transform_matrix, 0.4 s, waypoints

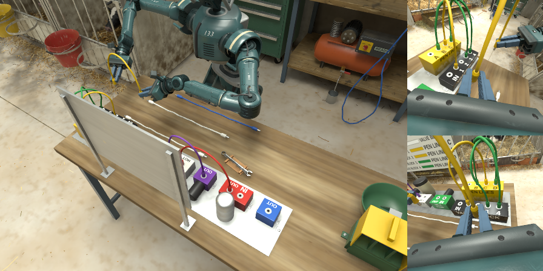R 549 -136 1019, 70 59 -40, 65 -76 1, 14. L 496 55 1032, 57 -70 -42, -78 -63 0, 14. Base. Camera 821 1050 1889, -34 -55 -76, -81 59 -6
right matrix: 0.303 0.649 0.698 0.549 0.269 -0.760 0.591 -0.136 0.914 0.009 -0.405 1.019; gripper: 0.014
left matrix: 0.269 -0.775 0.572 0.496 -0.326 -0.632 -0.703 0.055 0.906 0.002 -0.423 1.032; gripper: 0.014
base: 0.000 0.000 0.000

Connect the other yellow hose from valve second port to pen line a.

right matrix: 0.302 0.650 0.697 0.580 0.271 -0.759 0.591 -0.107 0.914 0.010 -0.406 1.008; gripper: 0.000
left matrix: 0.264 -0.776 0.573 0.642 -0.321 -0.631 -0.706 0.100 0.910 0.003 -0.416 1.024; gripper: 0.000
